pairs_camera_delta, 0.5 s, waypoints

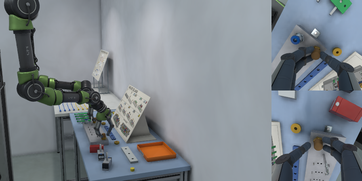R -181 250 1676, 0 98 21, -85 11 -52, 28, tips 0 -23 145, 12 22 146, -12 22 146. L -275 189 1972, 0 98 21, 62 -16 77, 11, tips 0 14 144, 12 -15 146, -12 -13 146. Base. Camera 1453, 0 -98 -21

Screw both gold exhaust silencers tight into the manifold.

R: position x=-1 y=-1 z=+0 rotation rx=+0.3 ry=+0.9 rz=+0.1 grip=-14 thumb thumb_x=+0 thumb_y=+8 thumb_z=+0 index index_x=+0 index_y=-7 index_z=+0 middle middle_x=+0 middle_y=-7 middle_z=+0 | L: position x=+1 y=-1 z=+0 rotation rx=+0.1 ry=+16.6 rz=+3.2 grip=-11 thumb thumb_x=+0 thumb_y=-29 thumb_z=-16 index index_x=+0 index_y=+24 index_z=-12 middle middle_x=+0 middle_y=+22 middle_z=-10 | base forward=+0 left=+0 turn_left=+0.0
